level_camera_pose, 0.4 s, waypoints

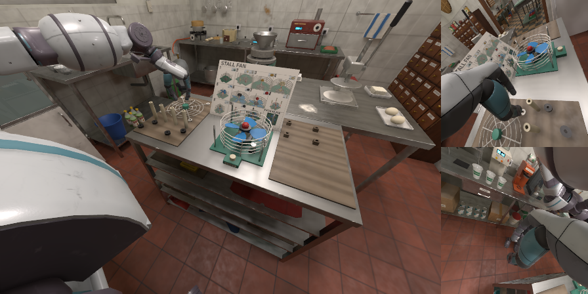R 638 212 -64, 0 100 0, -76 0 -64, 36, tips 21 30 153, 30 86 155, 6 86 155. L -189 323 667, 1 100 0, -99 1 -11, 18, tips 22 -31 153, 23 -84 155, 9 -54 93. Base. Head 45 45. Camera 496, 0 70 71, 100 0 0
R659553234500600500424500436036t500500500i500500500m500500500 L453581417501600500401501489018t500500500i500500500m500500500 B500500500 E500500

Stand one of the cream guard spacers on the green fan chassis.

Rt499500500 L454595411500600500400500492018i500501500 E499500
